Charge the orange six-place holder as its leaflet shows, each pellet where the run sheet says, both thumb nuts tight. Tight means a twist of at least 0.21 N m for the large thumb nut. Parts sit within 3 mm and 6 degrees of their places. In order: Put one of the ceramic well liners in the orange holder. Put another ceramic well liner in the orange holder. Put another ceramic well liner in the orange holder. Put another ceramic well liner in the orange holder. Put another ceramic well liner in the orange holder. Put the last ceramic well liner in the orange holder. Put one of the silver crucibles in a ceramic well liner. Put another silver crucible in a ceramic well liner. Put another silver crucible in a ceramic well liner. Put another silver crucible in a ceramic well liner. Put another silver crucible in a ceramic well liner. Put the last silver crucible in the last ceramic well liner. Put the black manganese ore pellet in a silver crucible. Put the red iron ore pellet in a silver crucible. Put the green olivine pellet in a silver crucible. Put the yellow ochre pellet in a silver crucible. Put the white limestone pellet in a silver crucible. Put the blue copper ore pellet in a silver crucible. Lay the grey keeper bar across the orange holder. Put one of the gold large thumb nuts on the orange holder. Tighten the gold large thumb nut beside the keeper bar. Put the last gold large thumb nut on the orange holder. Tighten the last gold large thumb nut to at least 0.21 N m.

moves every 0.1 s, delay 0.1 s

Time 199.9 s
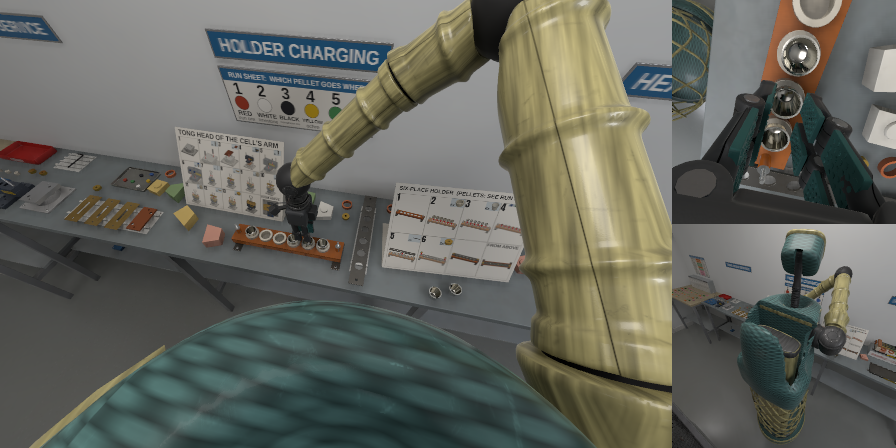C554 R479663357500600501520500598027e560517339

R552500484499500499503
R553502485499500499506
R553503485e534489489
R553503483500500500503e535491488
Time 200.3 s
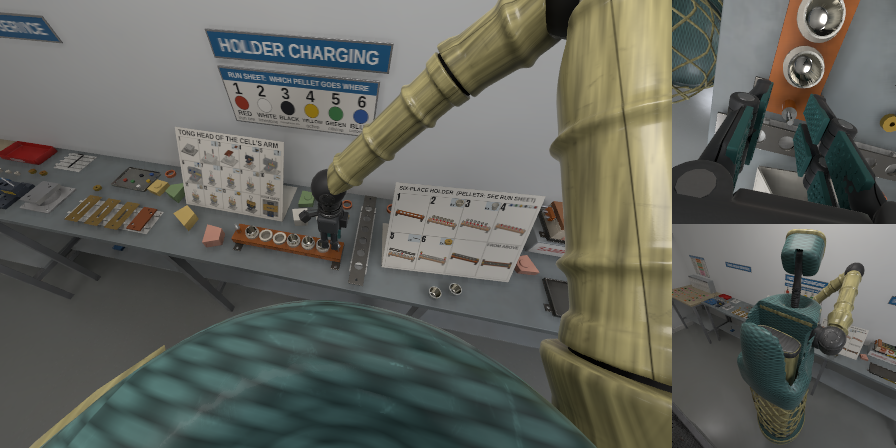C554 R499664351500600500520500598033e571512336

R552503483e533490487
R552503484499500499503e532491487
R552504484499500499500e533493486
R552504484500500499503e534493485
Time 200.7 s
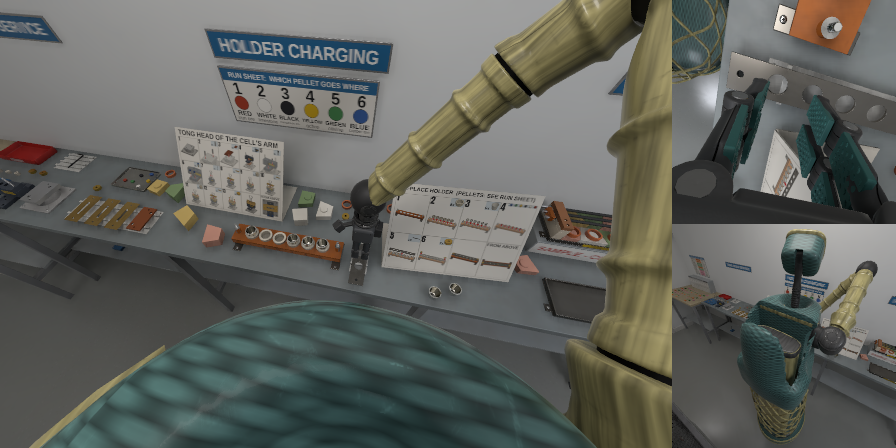C554 R525665343500600500520500598039e590507329

R552503483
R552503483500500500503
R552503484e537496480
R552503484499500499500e538498479
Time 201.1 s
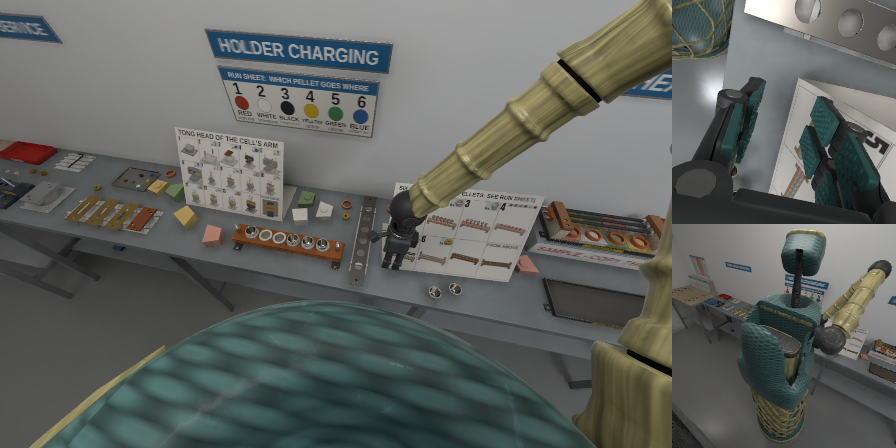C554 R548667336499600501520500598045e606505321

R554504483499500499503e536498478
R553505483500500499506e535498476
R552505484e534499475
R551505483e532500475
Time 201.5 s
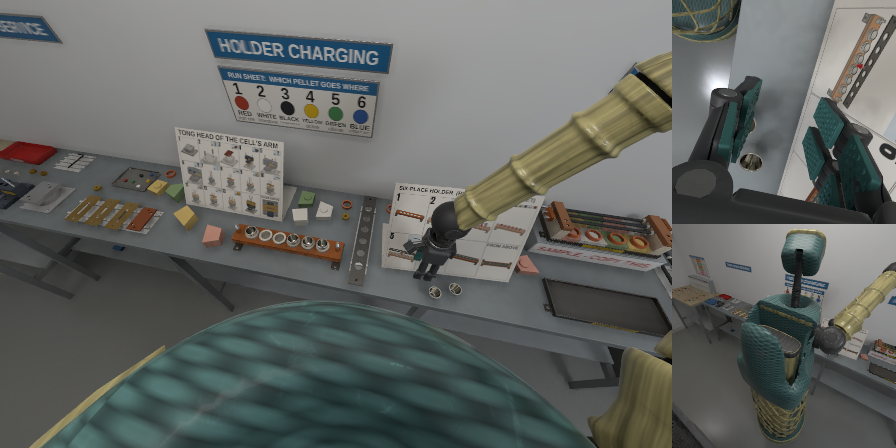C554 R570669329499600501520500598051e622504310

R550507484e530501477
R545509486e526504480
R533511490e519507488
R520511494499500499500e512509495
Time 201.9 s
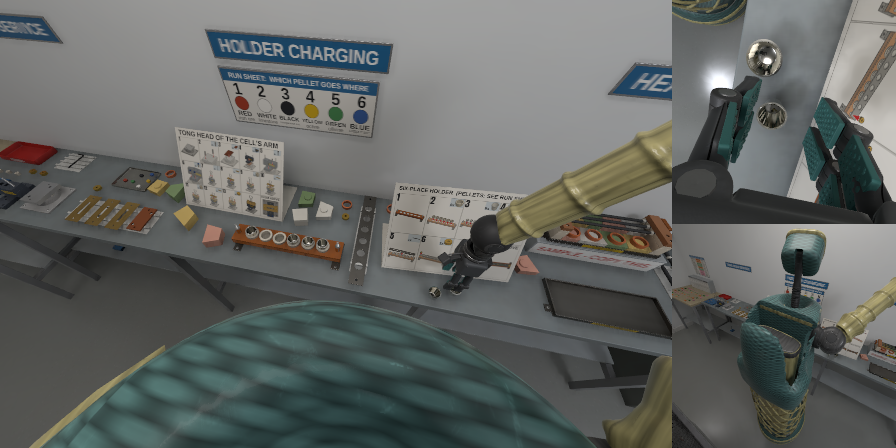C554 R589672323499600501520500598051e632505302

R508507497e505506500
R502502499
hold
hold
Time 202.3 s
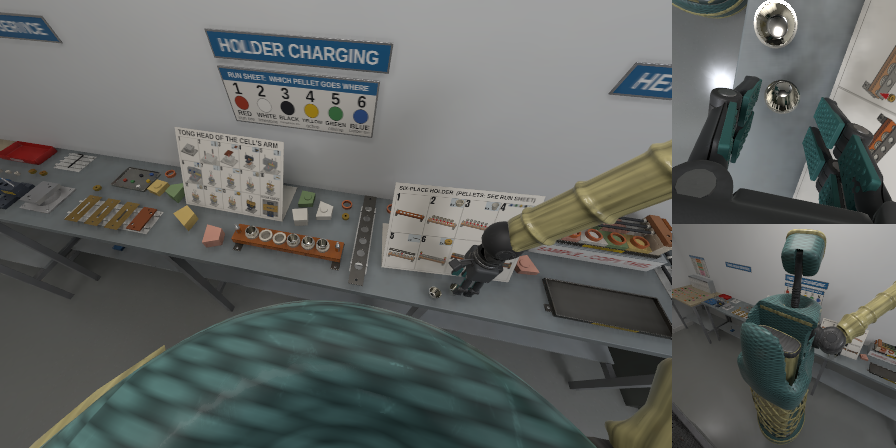C554 R594675322500600500520500598051e635507301

R497506500
R496514499
R497518499
R498518499
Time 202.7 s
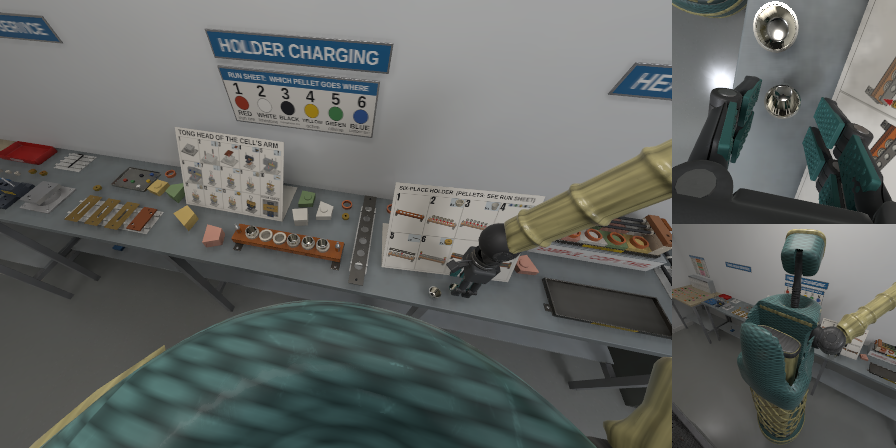C554 R593678321500600500520500598051e636510303

R498516499
R499512499
R500506500
R500501500
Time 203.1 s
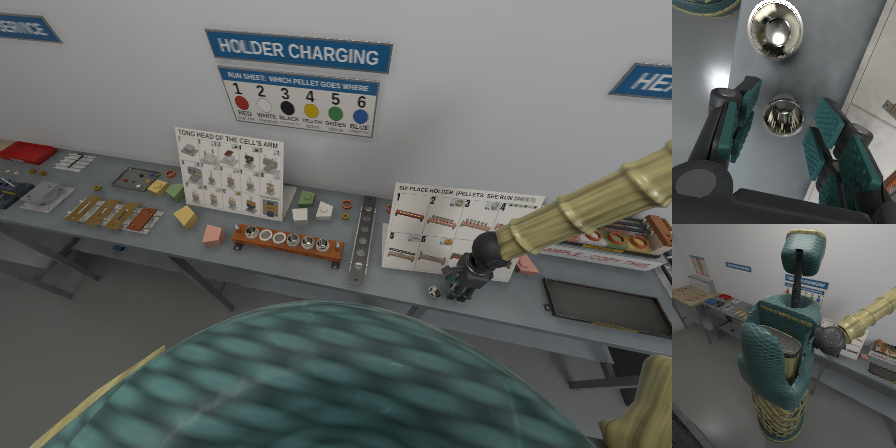C554 R593685321500600500520500598051e639518305

hold
R499500500500500500478
hold
hold
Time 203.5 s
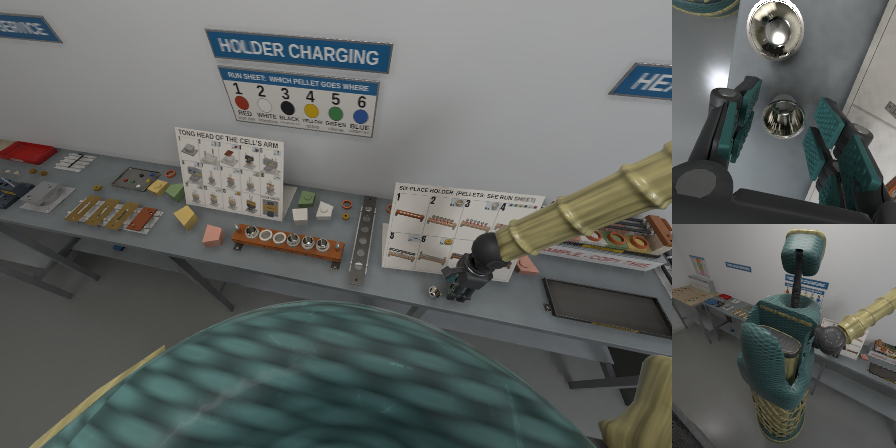C554 R593685321500600500520500598041e639519306

hold
hold
hold
R499488500
R497476501
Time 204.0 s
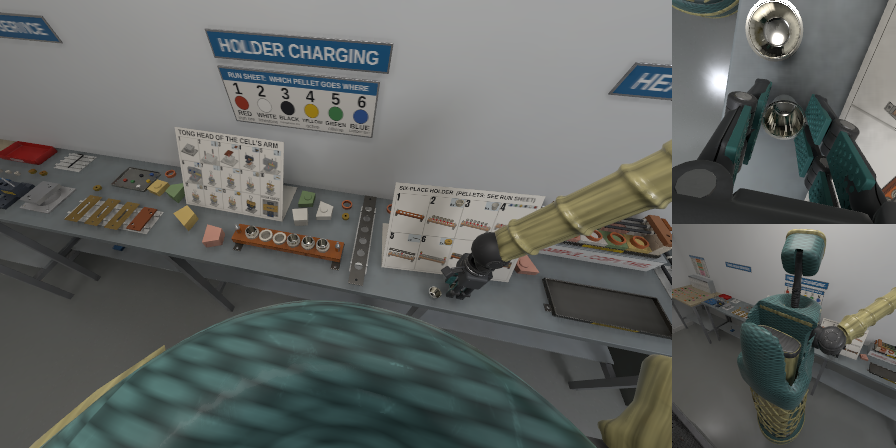C554 R593684321500600500520500598034e638517305

R492468502
R487467503e481467493
R481469506
R477474508
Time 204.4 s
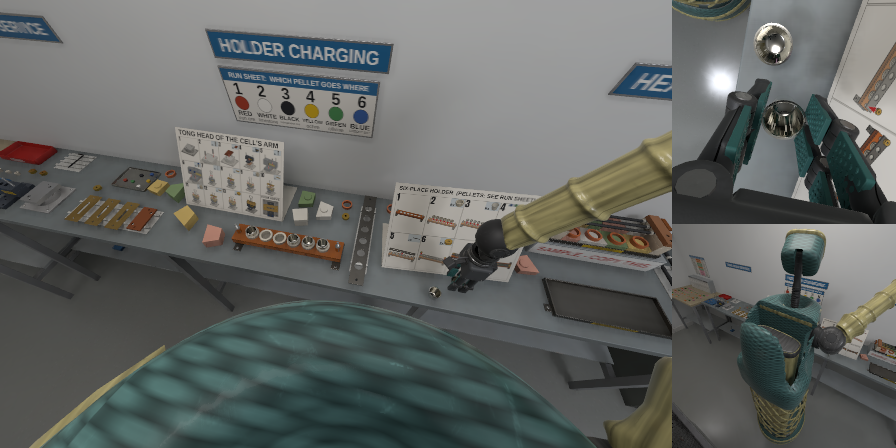C554 R588670323500600500520500598034e631503302

R472478510500501500500
R466481511
R460485512e475492512
R455489514e473496516
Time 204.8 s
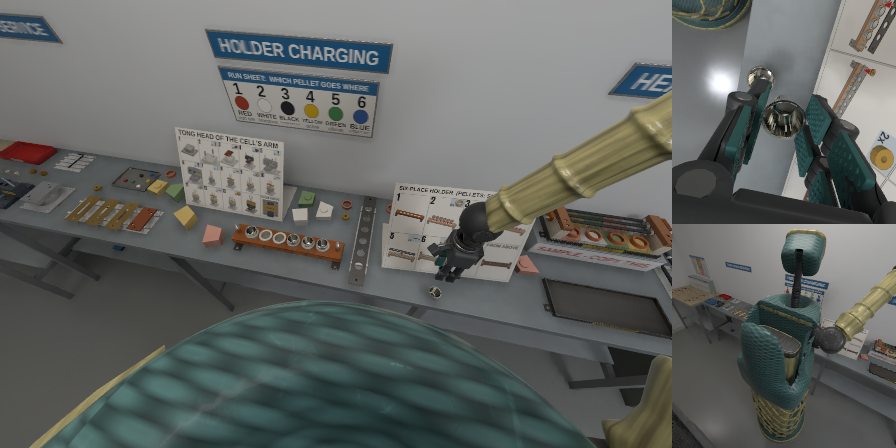C554 R574662327500600500521500598034e620496305

R451493515e469499521
R448495516e466502523
R446497517e465504524
R446499517e465506523
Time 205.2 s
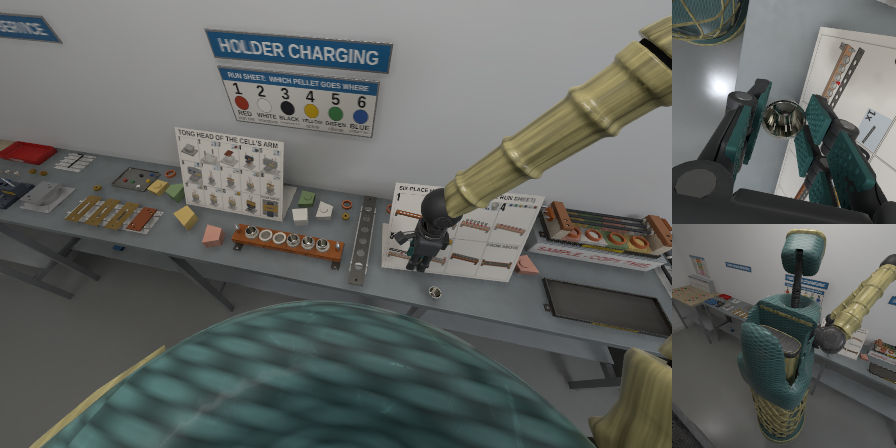C554 R552659334501600500521500598034e604496315

R447499516e465507521
R448499516e466507519
R448499516e467508518
R447499516e467509517
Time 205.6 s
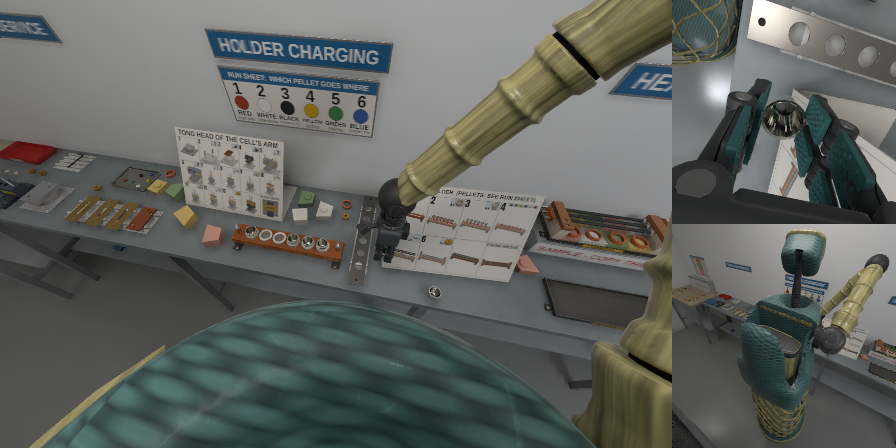C554 R529659341501600499521500598034e588499324

R447499516e468510516
R447499517e468512516
R447499517e468511515
R447499516e467512513
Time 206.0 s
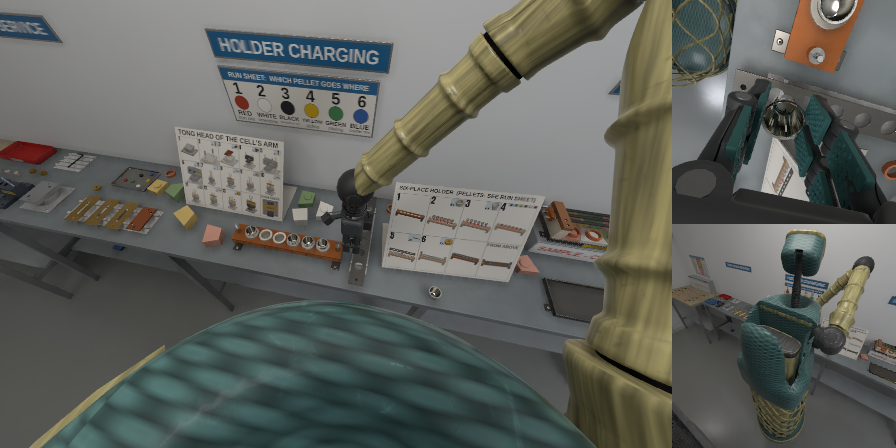C554 R506658348501600499521501598034e574505331

R448498516e468511511
R447499516e468515512
R447499516e468515511
R447499516e467515509
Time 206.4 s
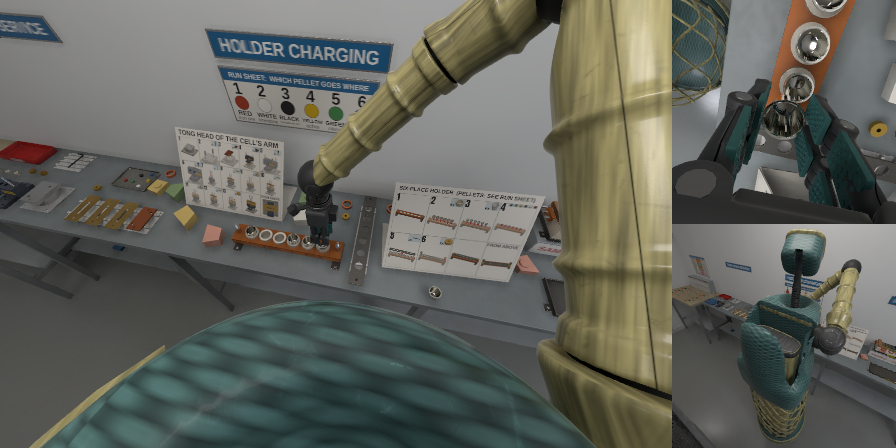C554 R484658355501600499521501598034e560511336

R448499516e467516508
R449500515501500501500e467517508
R452505514e466518507
R457509513e468521507
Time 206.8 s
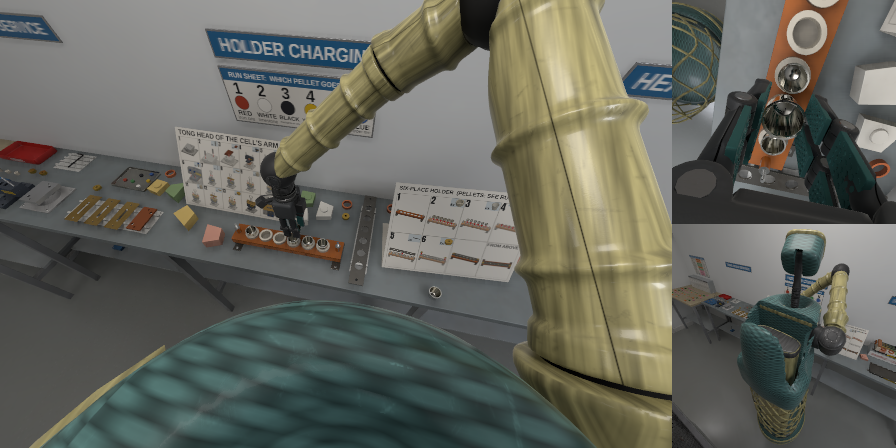C554 R462658362500600500521500598034e545519340

R466515510e478527509
R476519508e492533512
R486521504e503535513
R494520502e507533512
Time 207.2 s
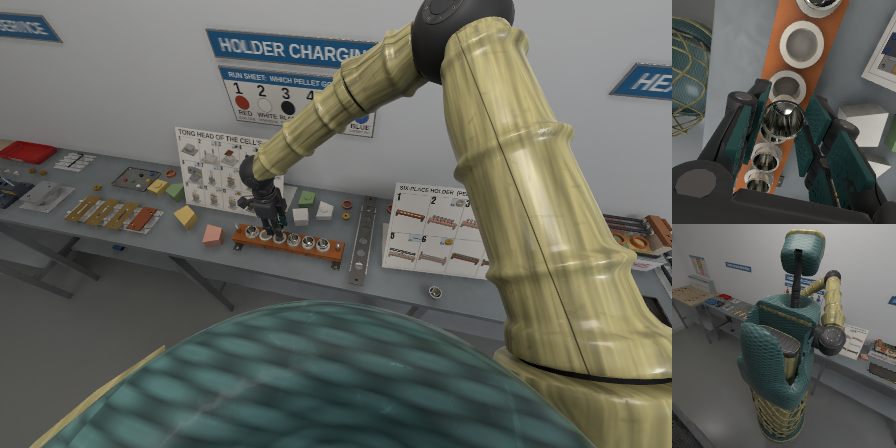C554 R451665365500600500521500598034e540528343

R499513501e506520507
hold
hold
hold
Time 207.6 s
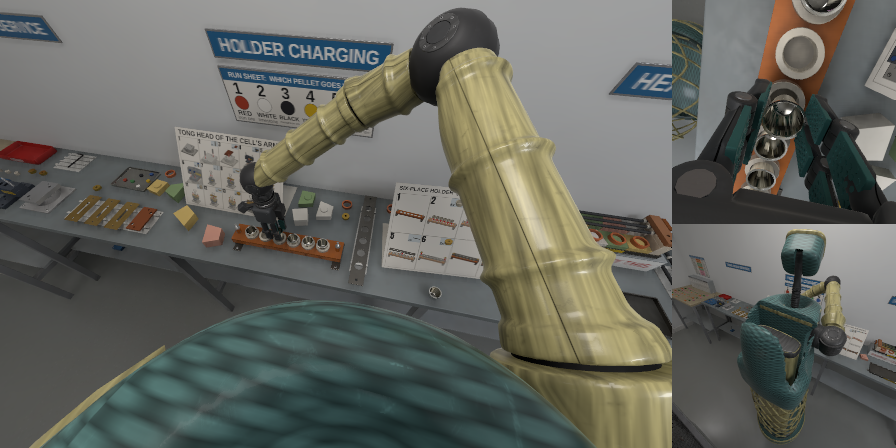C554 R450669365500600500521500598034e541538346

R500500500
R500502500
R499504499
R499505499
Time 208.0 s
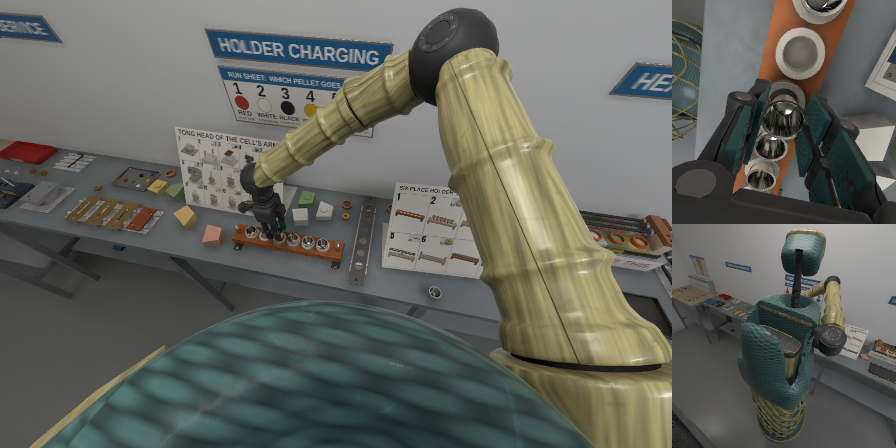C554 R450670365500600500521500598034e541538346

R500506500
R501506500
R501505500
R500505500
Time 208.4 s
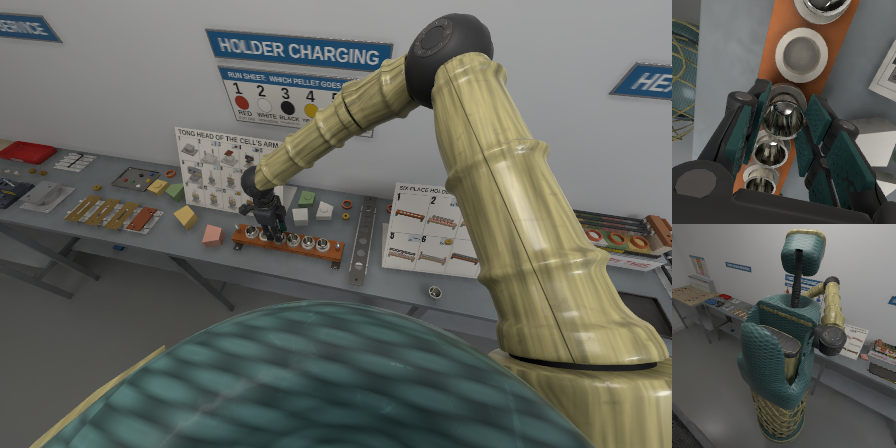C554 R450672365500600500521500598034e540539347

R499505499
R499505499e503510503
R500505500e507513504
R501506500e508513504
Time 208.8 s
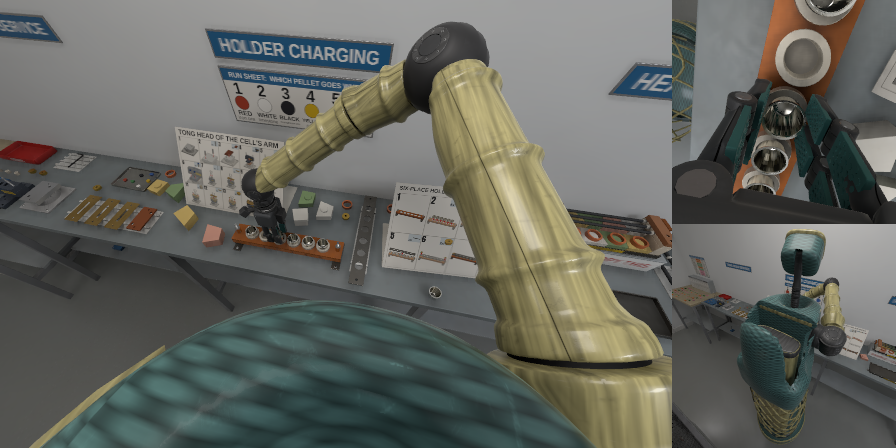C554 R450675365500600500521500598034e540541347

R500505500e506511503
R500503499e504507502
Re502503501
hold
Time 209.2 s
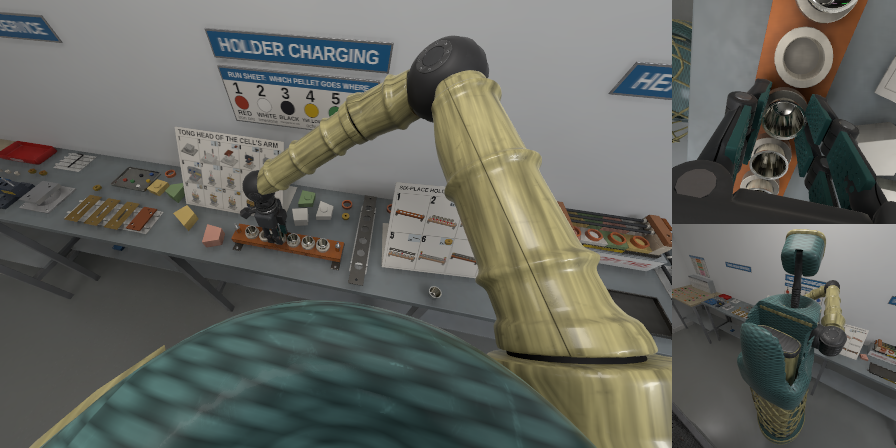C554 R450676365500600500521500598034e543546349

R500501500
R500501500500499500515
hold
R500501500500500500500
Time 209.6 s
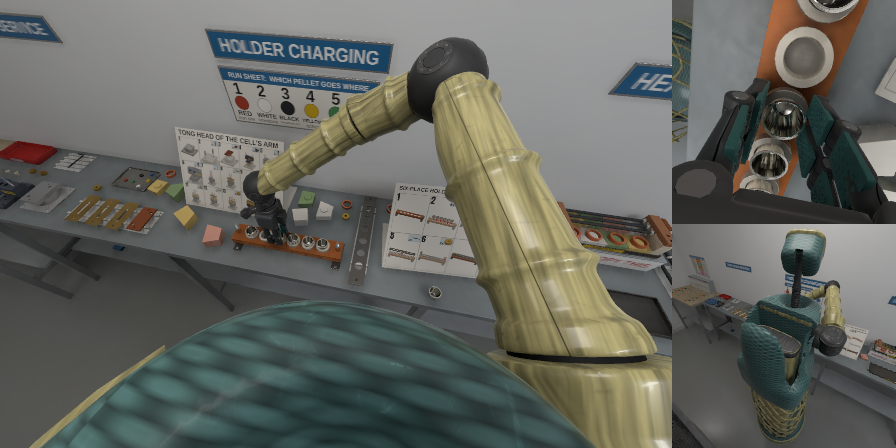C554 R450676365500600500520500598050e543546349

hold
R500498500
R501489499
R503481499
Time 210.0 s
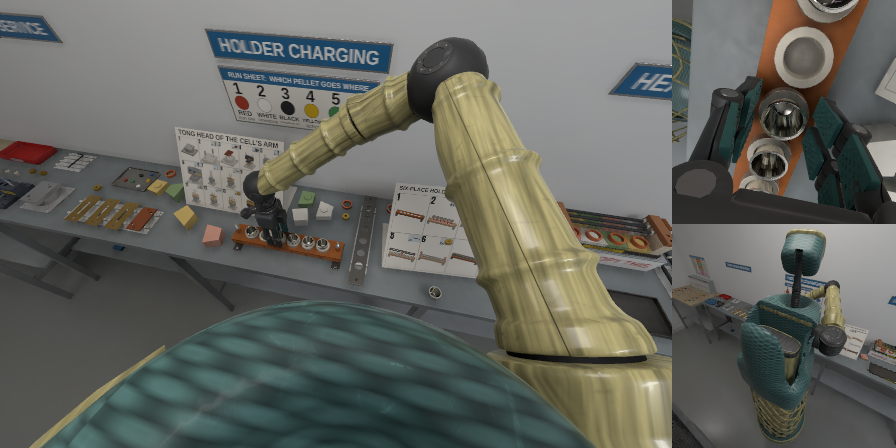C554 R450675365500600500520500598050e543545348

R508477497
R514477495e517483497
R521480493e523484497
R527484491e526483496
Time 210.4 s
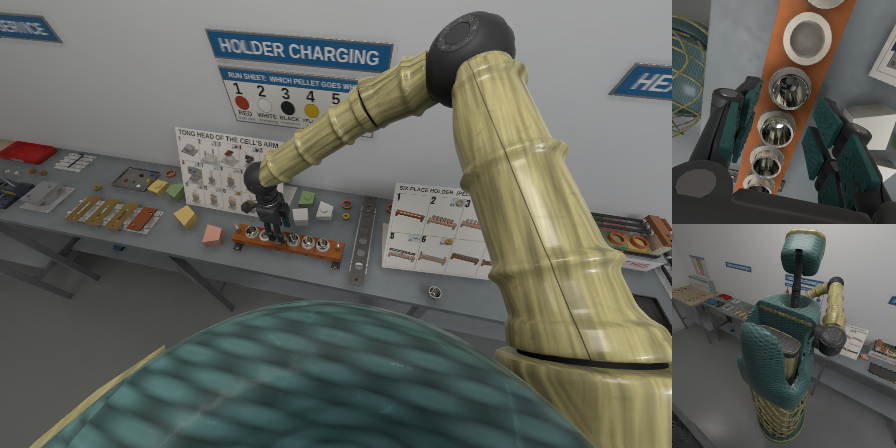C554 R456665363500600501520499598050e550537347

R534488488e529481494
R540491486e532482493
R545495484e536484493
R548499483e537486492
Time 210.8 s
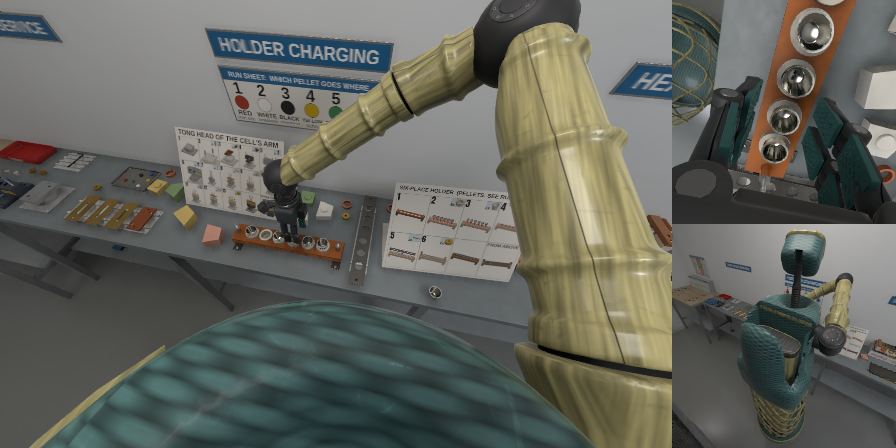C554 R472661357499600501520499598050e564529344

R550502483e537487491
R550503482e537489490
R550504482e537489489
R550504482e536491488
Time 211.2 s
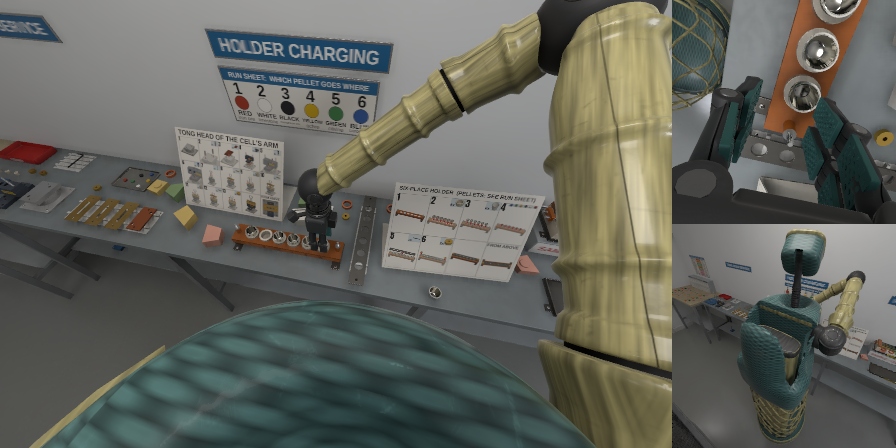C554 R494662350499600501520499598050e580523340

R550504482e537492487
R549505482e536492486
R550505483e536494485
R550504483499500499503e536496484
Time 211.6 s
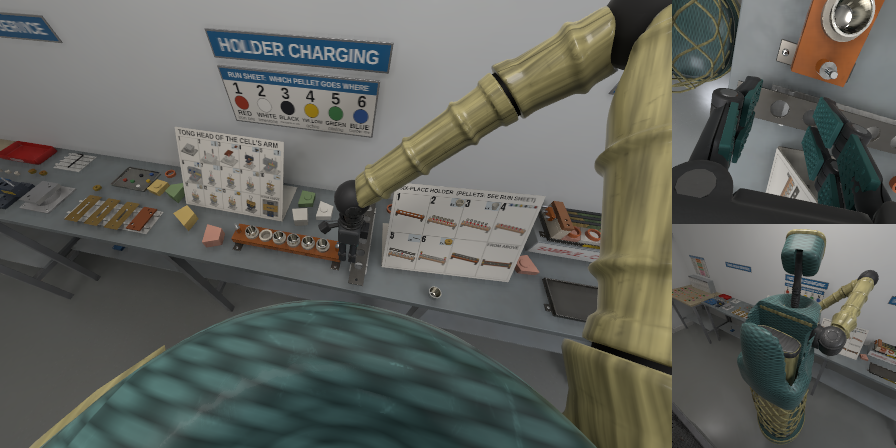C554 R513664343499600501520500598050e593521335

R549504482e537495482
R550504481e539496479
R549504482e538496478
R550504482e538497476
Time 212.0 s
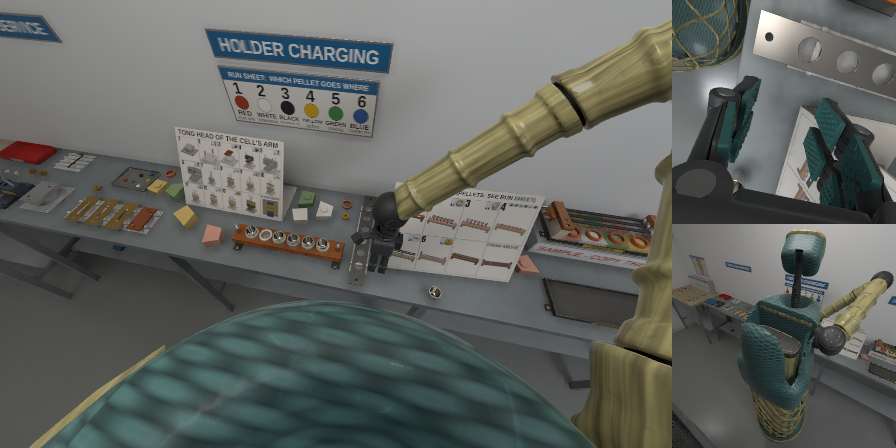C554 R537666334499600500520500598053e614518324

R550505482e539498474
R549505482e537499473
R549506482e537499471
R549507482e535500470
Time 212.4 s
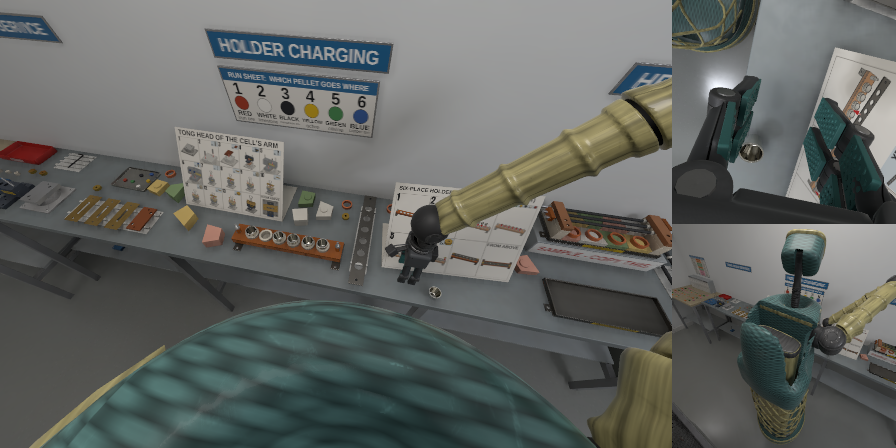C554 R558669326499600500520500598053e631518312

R546508483e532502471
R541509485e528504474
R530512489e520507483
R518511493e511508492
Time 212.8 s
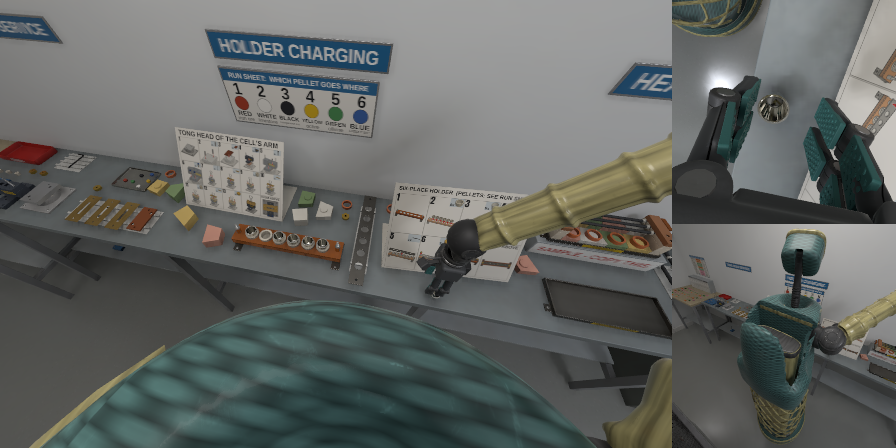C554 R575673320499600500520500598053e644520301

R508507497
R502502500
hold
hold
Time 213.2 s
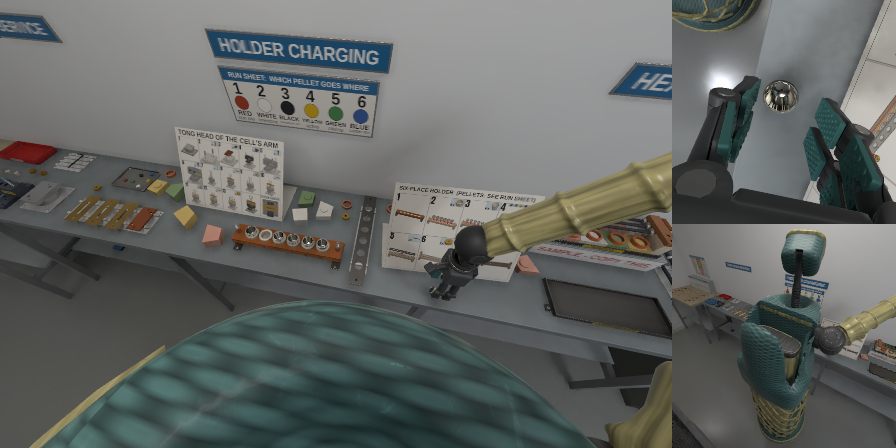C554 R578675319500600500520500598053e646521300

R497506499
R496513497
R496518497
R498518499
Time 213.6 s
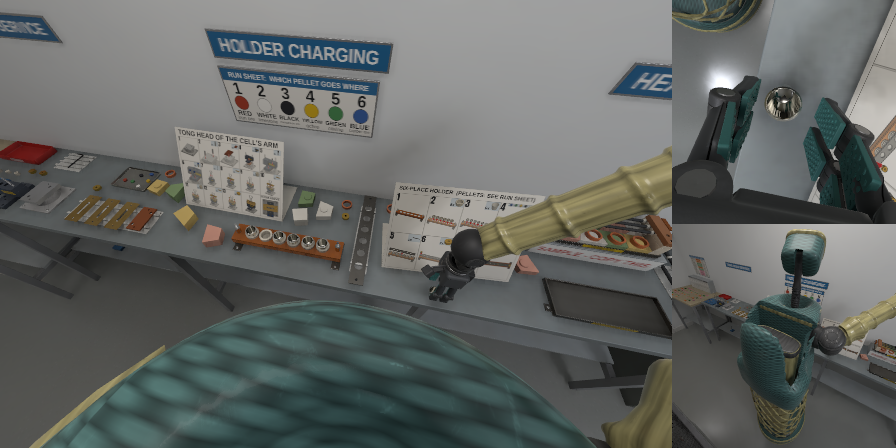C554 R577679318500600500520500598053e645524302

R499516500
R499512500
hold
R500501499
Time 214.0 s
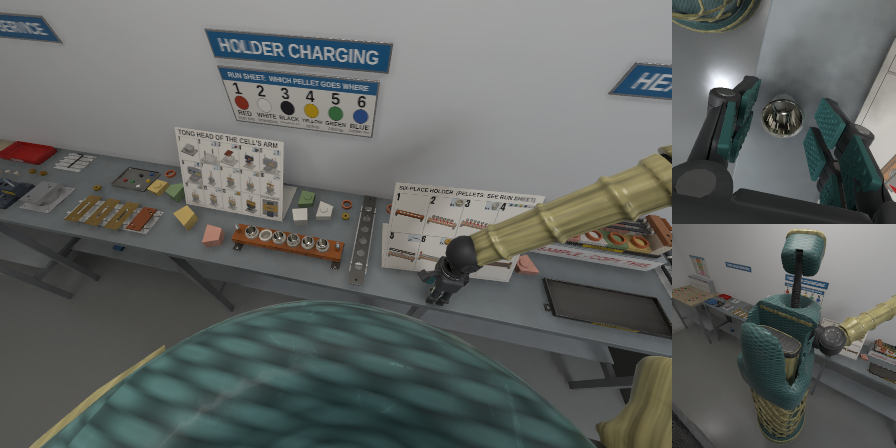C554 R576685318500600500520500598053e645531306

hold
R500500500500500500477
hold
R499500500
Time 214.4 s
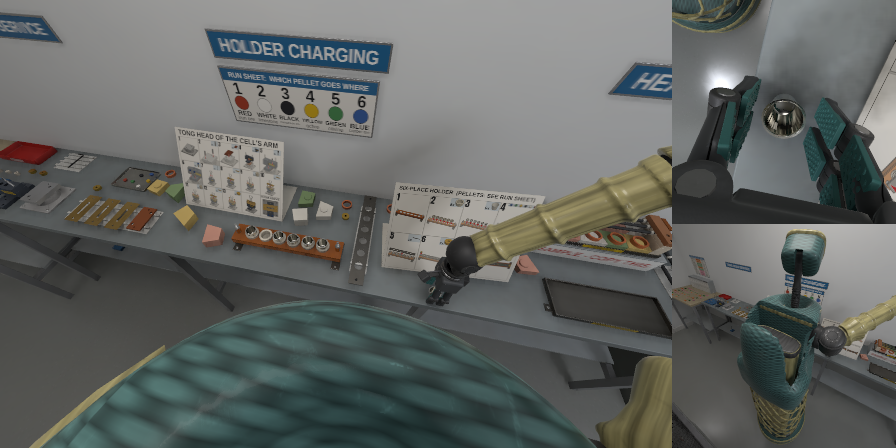C554 R576685318500600500520500598039e645531306

hold
hold
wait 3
R500489500
R500477500e499479489
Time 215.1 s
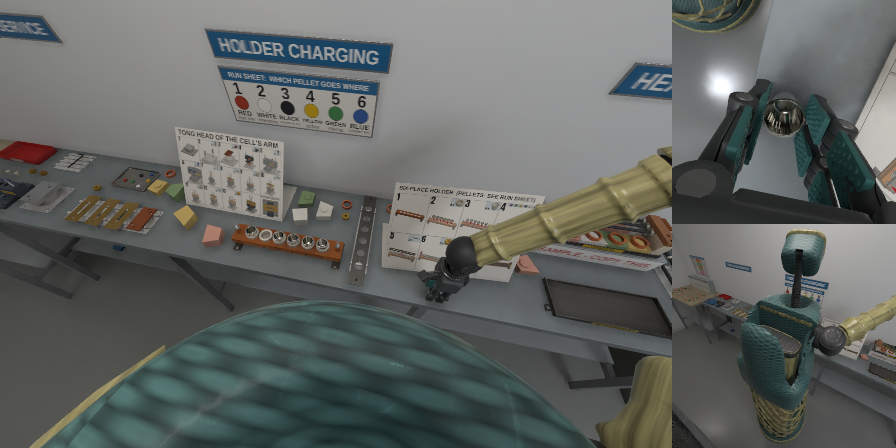C554 R576685318500600500520500598033e645529305

R499464500e498467482
R499455500e496458477
R499452500500501499500e494455474
R499454501e494459473
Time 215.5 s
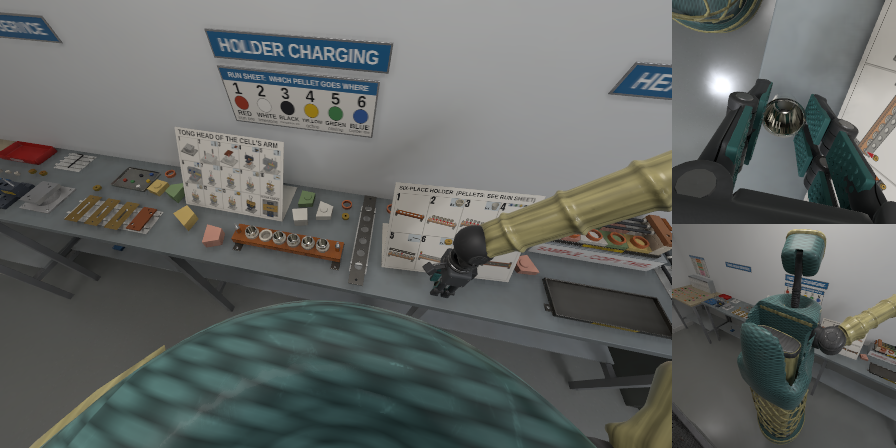C554 R576671318499600500520500598033e645518298

R500464500
R500476500499500500500
R500489500
hold
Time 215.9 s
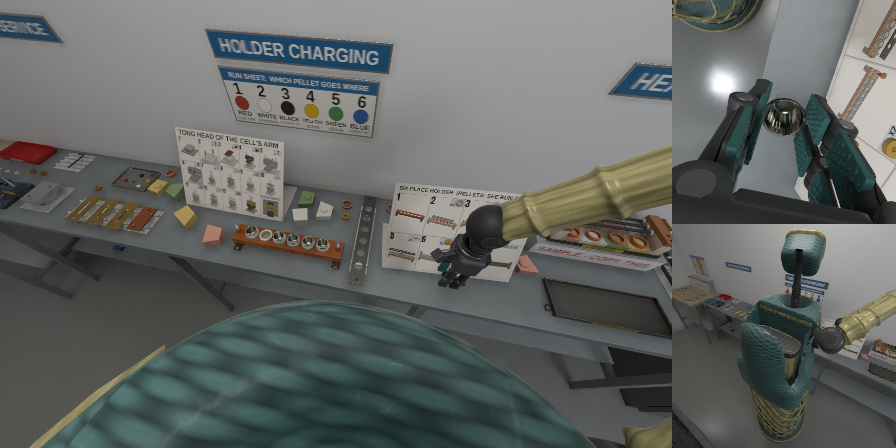C554 R576655318500600501521499598033e643503288

hold
hold
R499499500
B500500503
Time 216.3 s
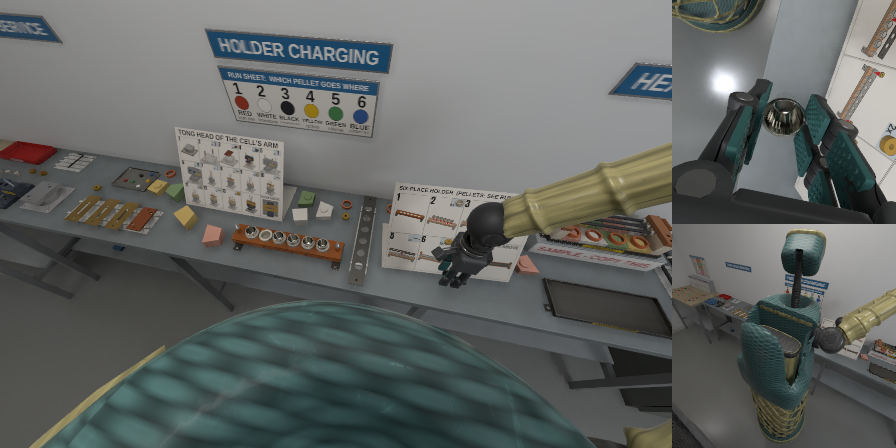C554 R576655318500600500521500598033e643503288

B500500509
B500500517
B500500524
B500500530
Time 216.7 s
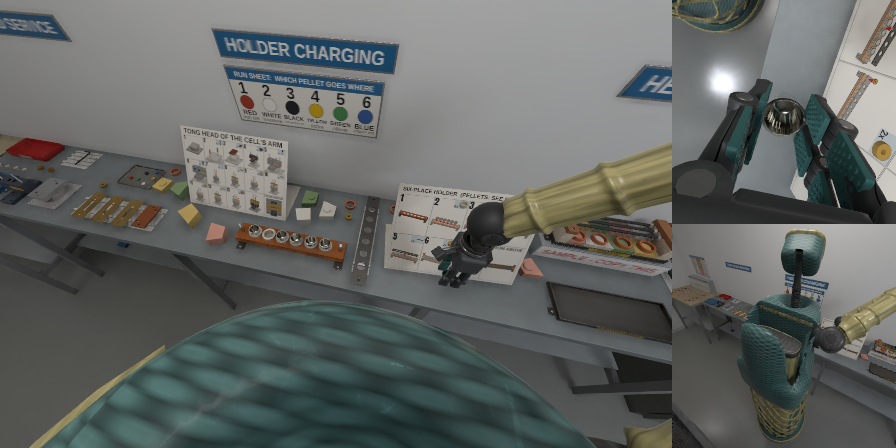C554 R576655318500600500521500598033e642503289

B500500536
R499500501 B500500542
B500500549
B500500554
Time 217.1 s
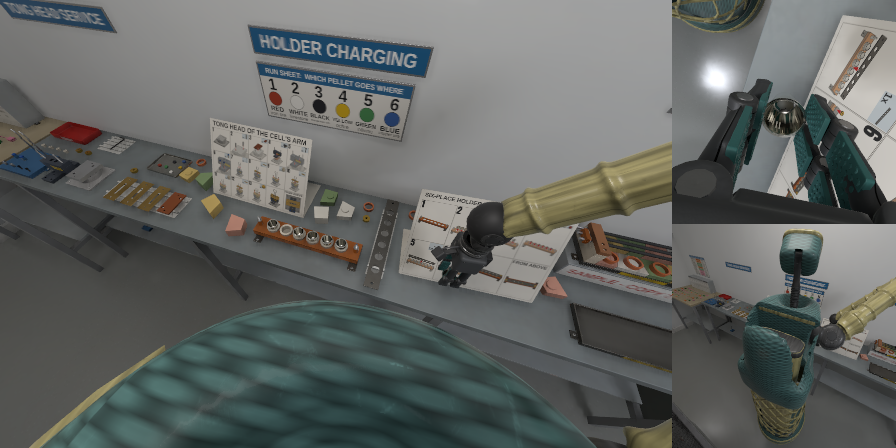C554 R576655319500600500521500598033e641503291

B500500559
R499499500 B500500564
B500500569
B500500571
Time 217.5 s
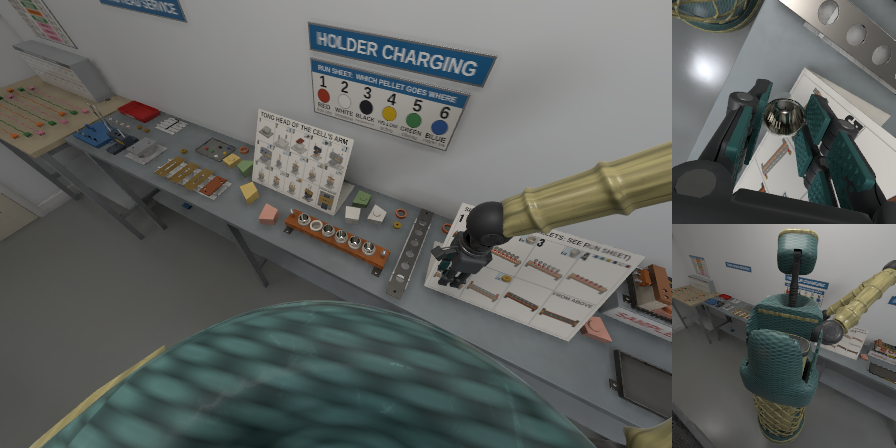C554 R576655319500600500521500598033e641503292

B500500575
R499500500 B500500578
B500500582
B500500583
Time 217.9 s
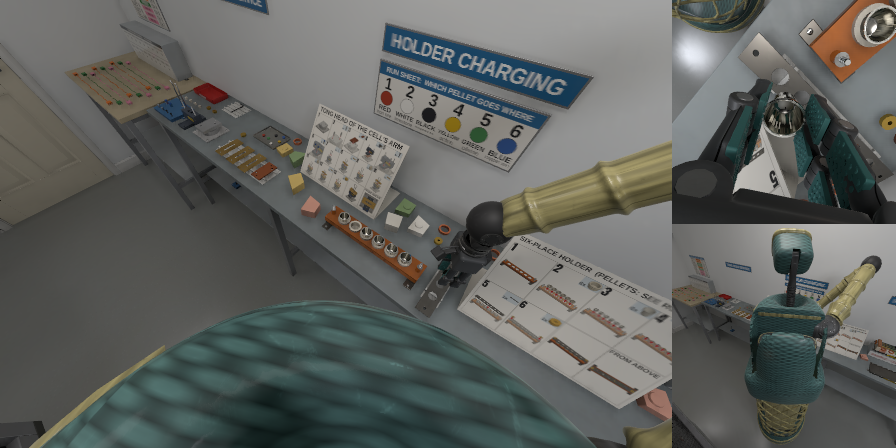C554 R576655319500600500521500598033e640503293

B500500584
R499499500 B500500586
B500500586
B500500584
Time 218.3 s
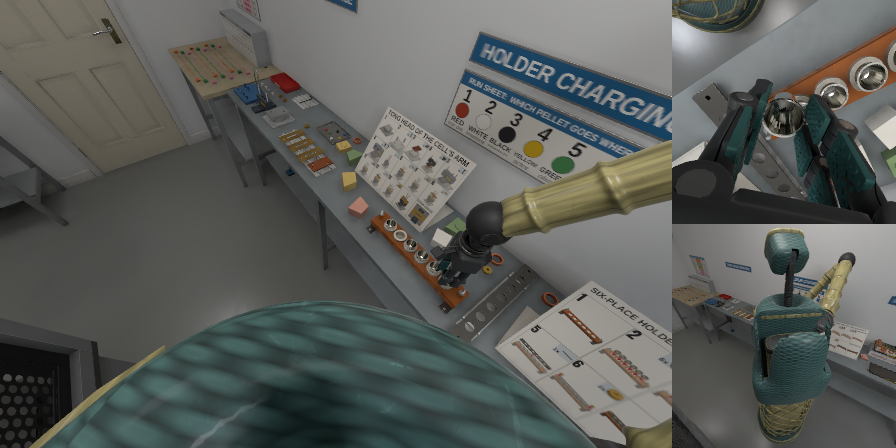C554 R576655319500600500521500598033e640503293

B500500583
B500500583
B500500580
B500500577
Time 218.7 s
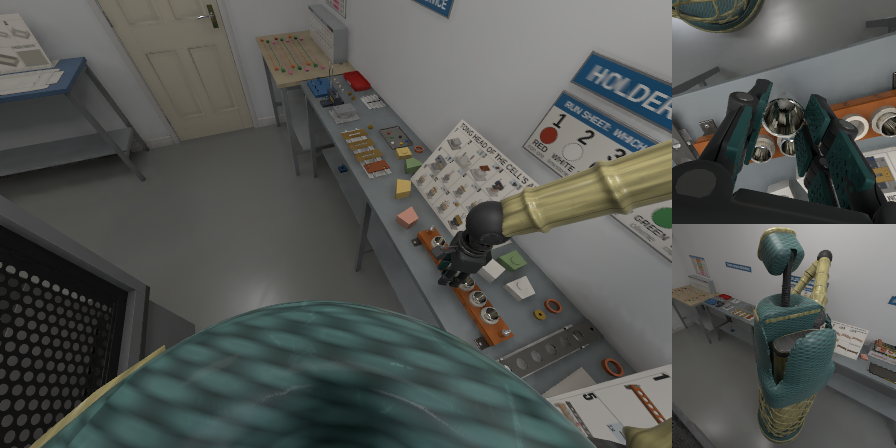C554 R576655319500600500521500598033e641503292

B500500575
B500500572
B500500567
B500500562
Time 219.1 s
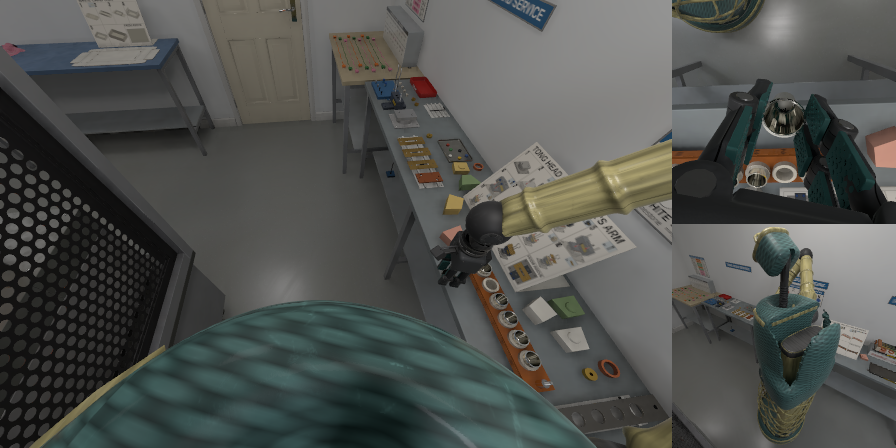C554 R576655319500600500521500598033e641503292

R500500499 B500500557
B500500552
B500500547
B500500541
